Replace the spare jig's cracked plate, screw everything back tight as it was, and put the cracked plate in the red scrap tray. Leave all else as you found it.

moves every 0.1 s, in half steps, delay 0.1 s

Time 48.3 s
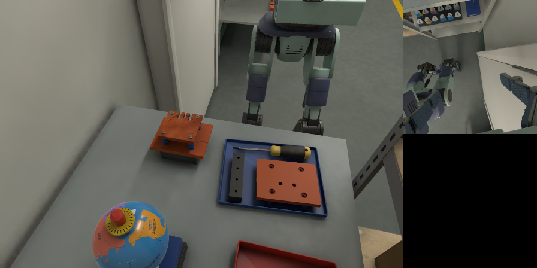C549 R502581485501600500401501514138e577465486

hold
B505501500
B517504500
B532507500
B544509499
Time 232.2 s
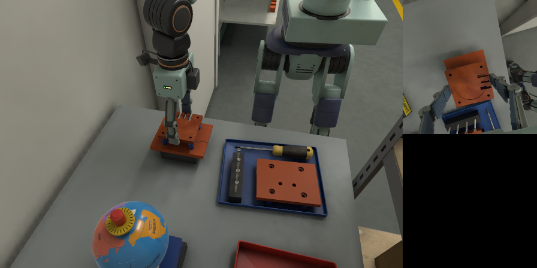C549 R482623368500600500524500597093e530499419

hold
R500500500
R500494500
R498484501
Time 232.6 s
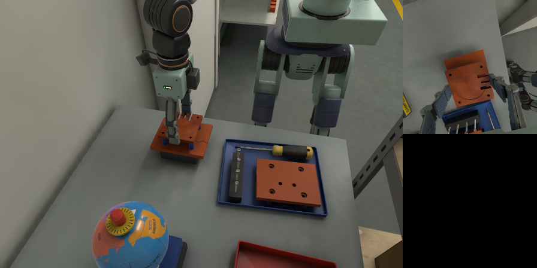C549 R482623368500600500524500597093e530499419

R490470503
R475464507
R448472515
R428488521
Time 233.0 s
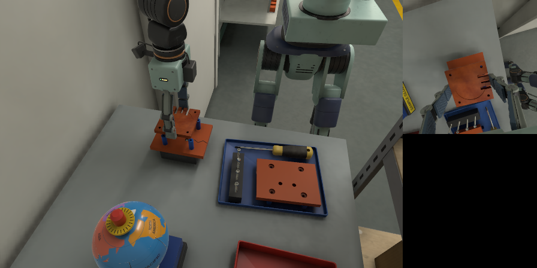C549 R478617369500600500524500597093e529498421

R416510526
R415528524e452556507
R419542523501500502500e451566506
R429554520
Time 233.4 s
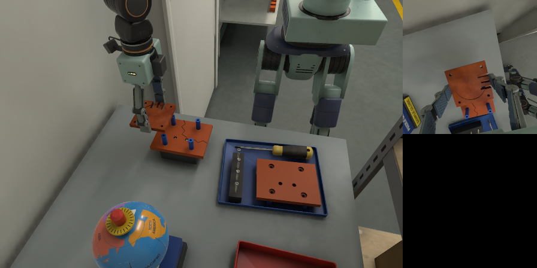C549 R460620375501600500524500597093e519510423

R441566516
R454570513
R471566508
R487552503
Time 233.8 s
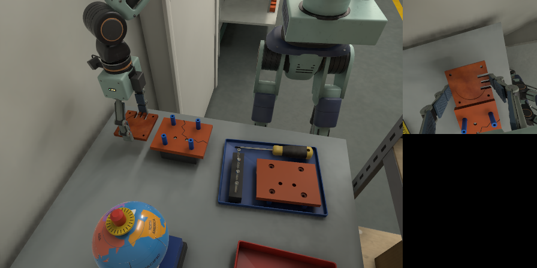C549 R448635378501600500524499597093e512526421

R497534500
R499518498
hold
hold
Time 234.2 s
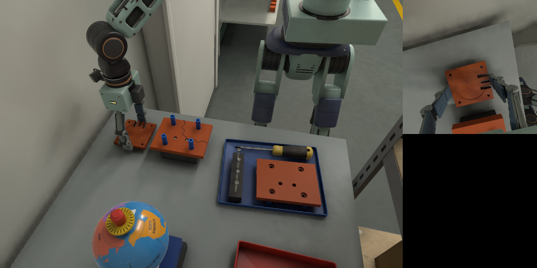C549 R447642378500600500524500597093e511529421

hold
hold
hold
hold
